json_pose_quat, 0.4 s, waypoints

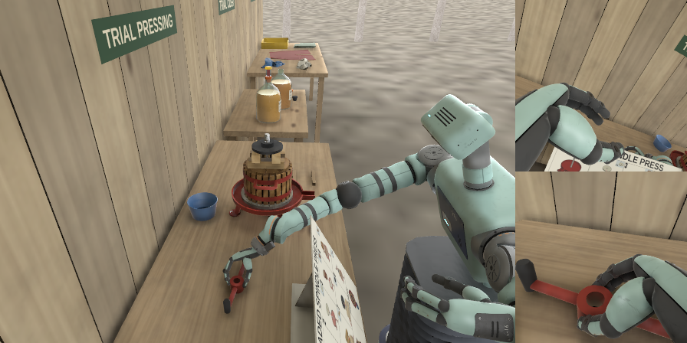R 768 101 24, 11 64 -76, 99 -16 1, 34, tips 13 13 104, 20 59 105, 5 60 105. L 416 453 431, 33 -89 -31, -94 -35 0, 34, tips 13 -15 105, 20 -62 105, 6 -63 105. Base. Camera 614 827 816, 10 -87 -48, -99 -10 -2
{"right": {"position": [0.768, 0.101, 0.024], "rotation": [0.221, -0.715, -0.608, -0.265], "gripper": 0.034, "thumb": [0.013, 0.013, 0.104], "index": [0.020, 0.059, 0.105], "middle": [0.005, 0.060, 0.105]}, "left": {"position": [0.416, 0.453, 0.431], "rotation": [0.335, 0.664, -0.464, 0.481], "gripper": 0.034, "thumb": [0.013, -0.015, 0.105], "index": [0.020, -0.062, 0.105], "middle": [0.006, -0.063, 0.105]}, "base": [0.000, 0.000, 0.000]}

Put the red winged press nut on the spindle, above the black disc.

{"right": {"position": [0.767, 0.099, 0.046], "gripper": 0.018, "thumb": [0.016, 0.047, 0.093], "index": [0.018, 0.042, 0.100], "middle": [0.005, 0.045, 0.099]}, "left": {"index": [0.020, -0.063, 0.106], "middle": [0.006, -0.062, 0.105]}}
